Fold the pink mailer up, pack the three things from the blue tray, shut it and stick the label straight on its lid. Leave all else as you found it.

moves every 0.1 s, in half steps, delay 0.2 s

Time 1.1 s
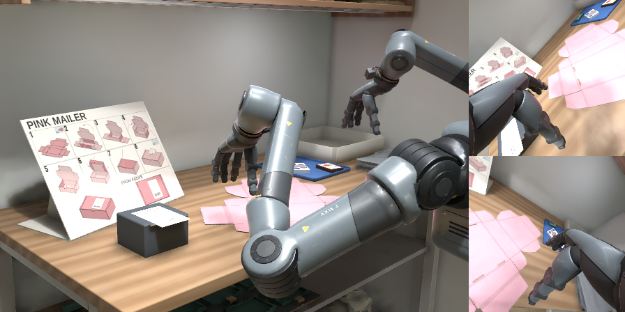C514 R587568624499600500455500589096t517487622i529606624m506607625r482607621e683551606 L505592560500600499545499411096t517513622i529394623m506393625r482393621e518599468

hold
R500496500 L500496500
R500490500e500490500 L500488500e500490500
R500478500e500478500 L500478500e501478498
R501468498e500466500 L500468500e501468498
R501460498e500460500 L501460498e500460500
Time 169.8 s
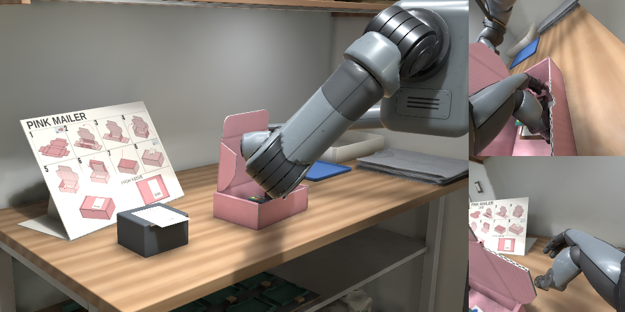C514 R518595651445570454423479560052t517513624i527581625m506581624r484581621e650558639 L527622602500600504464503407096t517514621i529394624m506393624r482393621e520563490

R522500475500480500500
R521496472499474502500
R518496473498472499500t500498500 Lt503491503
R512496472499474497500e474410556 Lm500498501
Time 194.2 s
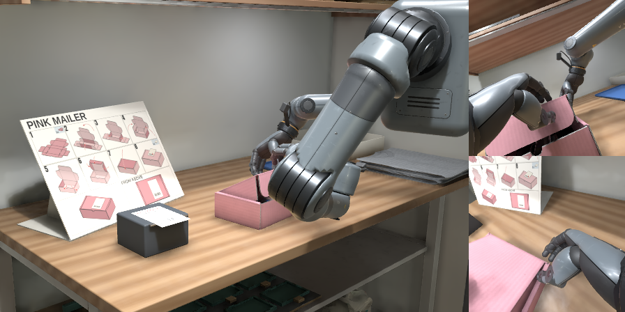C514 R523606637496574433417535543031t517523624i526571624m506570624r485571621e636551649 L538595605469557576548578460033t518474623i526429625m506421624r484419621e529569479

L499524502517500520500t499510500
L503522499507500508500i500499500
L504520497493500492500
L504520497484500483500t499508500
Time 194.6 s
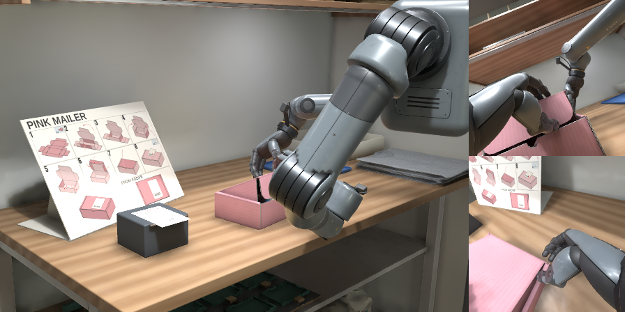C514 R523606637496574433417535543031t517523624i526571624m506570624r485571621e636551649 L539599604462544582537588470049t518485623i527419625m506419624r484419621e530570482

Rt496512497 L504522496481500479500t498511500
L506524496480502477500t498513500
Rt496511497 L506528496480502477500t498515500i500501500r500504500
L506528496477498479500t498516500i500503500m500505500e510504489
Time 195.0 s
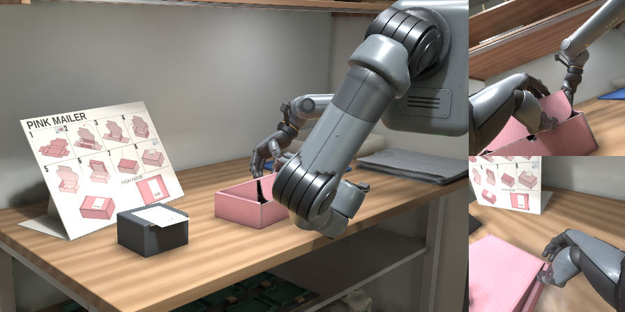C514 R523606637496574433417535543031t517523624i526571624m506570624r485571621e635551649 L540601603469557576548579461049t518481623i527417625m506415624r484414621e531570479

L505526498472494479500t499507500m500508500r501510500e514510494
L505526498470494480500t501496500i499507500m500511500r501513500
L506530496468494479500t501493500i499509500m500513499r501515500
L508534497469492477500t501493500i499510500m500516499r502517499
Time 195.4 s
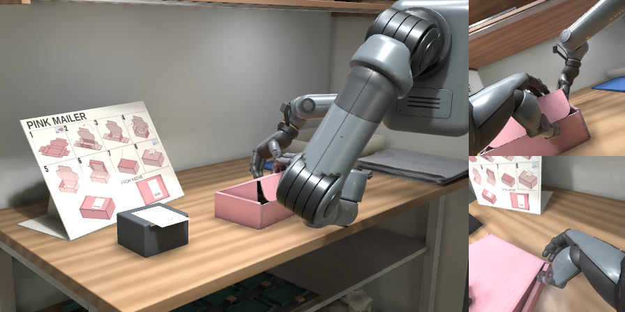C514 R523606637496574433417535543031t517523624i526571624m506570624r485571621e636552649 L541601602473569567556568453067t516495623i527413625m506410625r483409621e533571477

L509538496467492477500i499511500m500518499r502519499
R502516501 L509546496464492477500i499512500m500520499r502520499
R497502501 L504538502467490481500i499507500m500515498r501517498
R497482501t502495501 L504512502475492487500i500498500m500506499
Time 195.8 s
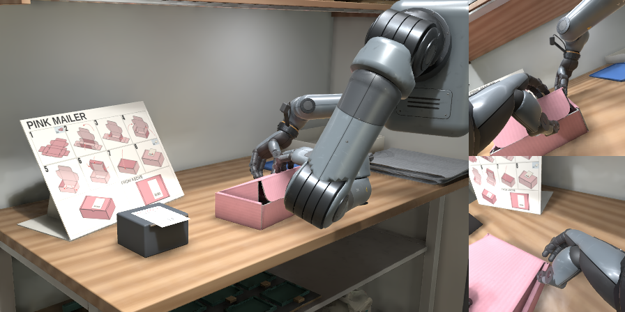C514 R524608637496574433417535543025t514529622i526571624m506570624r485571621e636552649 L543605600479584550566550444051t517488623i526421625m506421624r484421621e537574479

R501480498500500500500t504491502 L506512496482496491500i500495500m500503499r500505499
R502486496t504491502 L504514496489498495500m500500501r500502500
Lm500498501r500500501
Lm500497501r500499501
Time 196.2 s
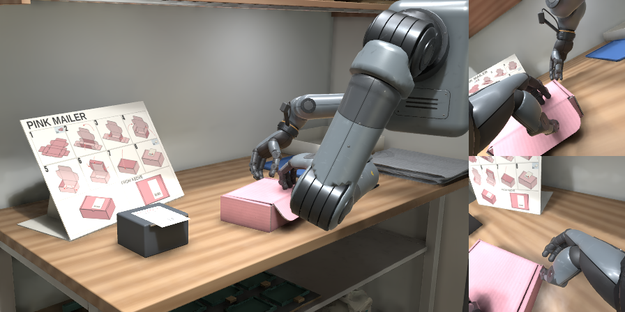C514 R523604636496574433417535543028t516525623i526571624m506570624r485571621e636551649 L544606600483592536571537440047t517487623i527420625m506427623r485427620e539576483

L498514499497500496500m500496502r500497501
Rt500499500 Lm500495502r500496501
Lm500494502r500495501
Lm500494502r500495501
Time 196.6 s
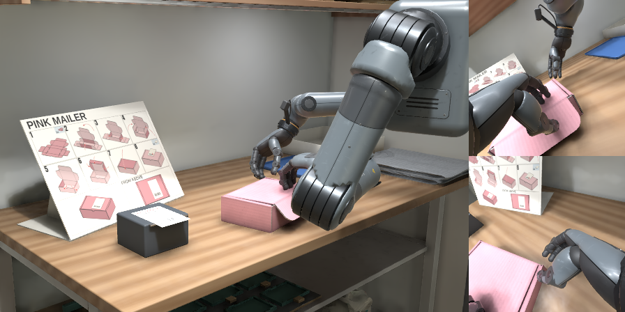C514 R524604637496574433417535544030t517524623i526571624m506570624r485571621e636551649 L545606600483592535571536440049t517487623i527419624m506424623r485425620e539576484

R496504503 Lm500496502r500496500
R496504503 Lm500497501r500497500
R496504503 Lm500498501
L498510499r500499500
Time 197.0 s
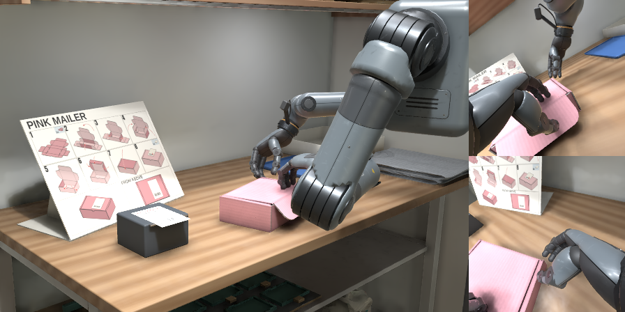C514 R523605637496574433417535544031t517523623i526571624m506570624r485571621e636551649 L544607600483592535571536440052t517487623i527419624m506418625r484419621e539576484

Lr500501500
Lm500500501r500501500
L499500502500500500500
hold
Lm500501501
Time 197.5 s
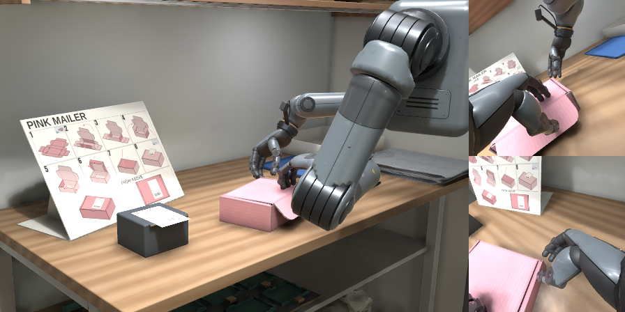C514 R523605637496574433417535544031t517523623i526571624m506570624r485571621e636551649 L544607600483592535571536440052t517487623i527419624m506418624r484418621e540576483

hold
hold
R500500500 L500500500500500500500
Lm500501500
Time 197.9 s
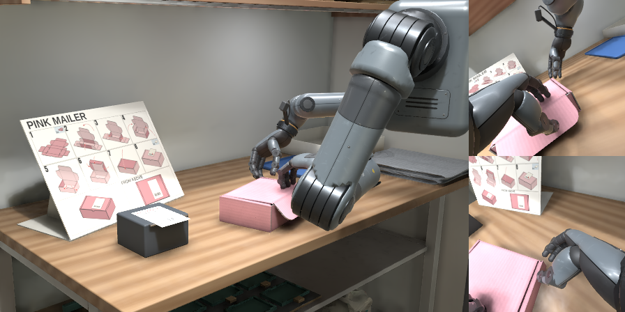C514 R523605637496574433417535544031t517523623i526571624m506570624r485571621e636551649 L544606600483592535571536440052t517487623i527419624m506418625r484419621e540576484

hold
hold
R491500487499486502500 Lt500503500i500497500m500498499r500498500
R485504477499472502500 L500500500501498498500t500508500i501492500m500492499r499492500
R487514482500478500500 L505496498500488491500t500511500i501489500m500487499r499489500
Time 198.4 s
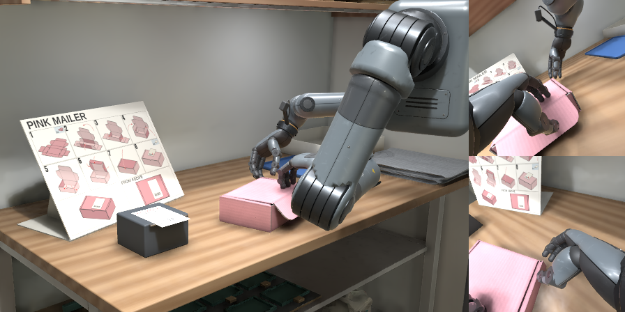C514 R523605637497574433417535543031t517523623i526571624m506570624r485571621e635551649 L544606600482592535571536440052t517487623i527419625m506418626r484419621e540576484

R496522496 L513492496501480485500m500487499
R502520501 L513482496501484485500m500490499
R505520498 L507474499497490487500m500498500r500499500
Rt497503500 L502468501496496487500m500503500
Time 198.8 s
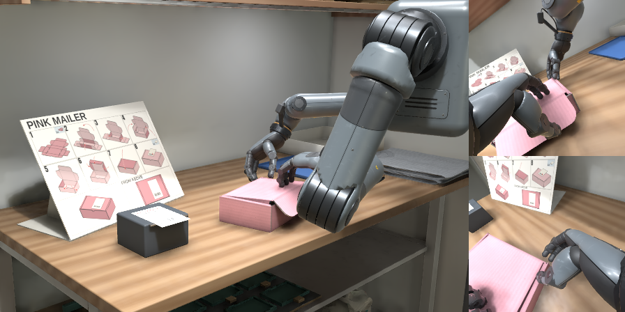C514 R520607634505574433412535532033t519521624i526571624m506570624r485571621e630552649 L546605600486593534579531447074t517497623i528409625m506405624r483407621e545578485

Rt495504500 L497470501494500486500
Rt495505499 L496476500495500488500m500503500
Rt494507499 L497482501496500491500r500501500
L499490502498500495500
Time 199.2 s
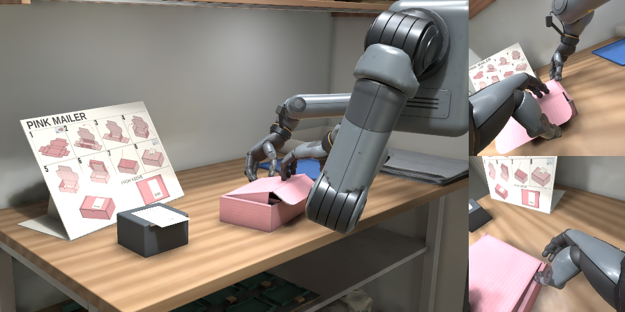C514 R520607634505573432412535531035t520519624i526571624m506570624r485571621e630552649 L547599599495595531583521448075t517499623i528408625m506407624r483406621e546579487

Rt493508499 L499494502499500497500r500502500
Rt493509499
Rt493509499
Rt493510498
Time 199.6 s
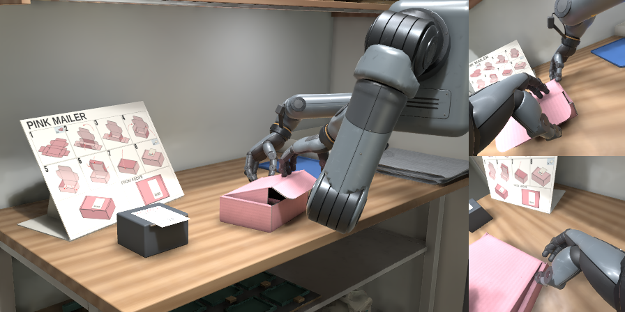C514 R520607634505573432412535531035t519519624i526571624m506570624r485571621e630552649 L547596599498596529584518448075t517499623i528408625m506407624r483407621e546579488

Rt493510498
Rt492511498
hold
Rt493512498 L496502503
L494504504
Lr500501501e493498501
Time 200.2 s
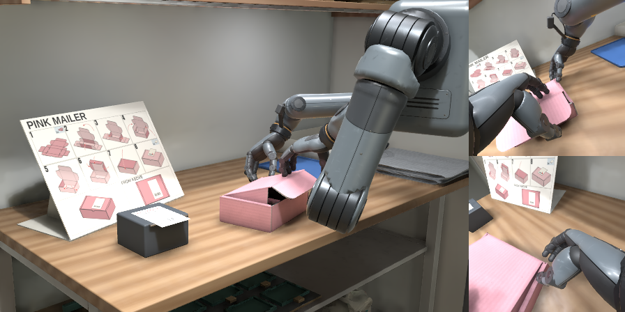C514 R521607634505573432412535531033t516521624i526571624m506570624r485571621e630552649 L547596599498596529584518448075t517499623i528408625m506407624r483407621e546579488

Rt496512497
hold
Rt498512497
R502520496 L494494504497500496500
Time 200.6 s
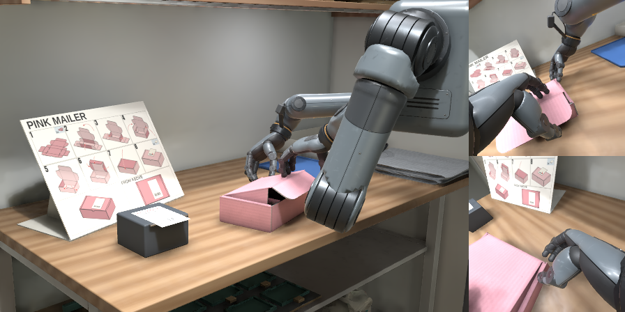C514 R521607634505573432412535531032t514522624i526571624m506570624r485571621e630552649 L547597599498596529584518448075t517499623i528408625m506407624r483408622e545579488

R501522498t499512498 L487478509490500493500
R501524498 L480466512483500489500r500500499
Rt499512498 L478464513481500488500
L478466512483500489500
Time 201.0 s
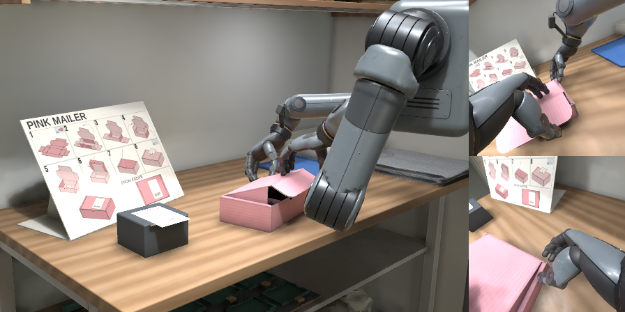C514 R521607634505573432412535531033t516521624i526571624m506570624r485571621e630552649 L545592600502597523584511447074t517499623i528408625m506407624r483408622e545579493

Rt498514497 L485474508487500491500r500499500
L488482505492500494500
L492490503
L494496504498500499500
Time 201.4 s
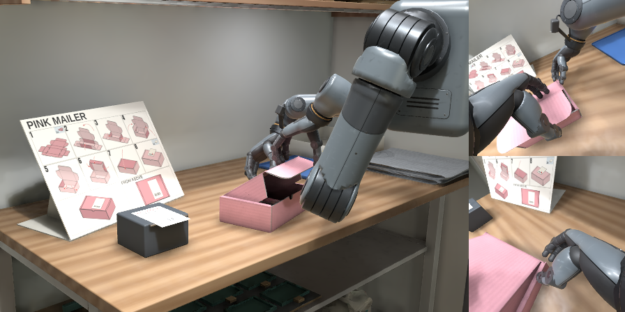C514 R521607635505573432412535531032t517522624i526571624m506570624r485571621e629552649 L543587602508599513585500447074t517499623i528408625m506407624r483408621e544578502

Rt501496501
Rt503492502
Rt503490502
Rt503491502
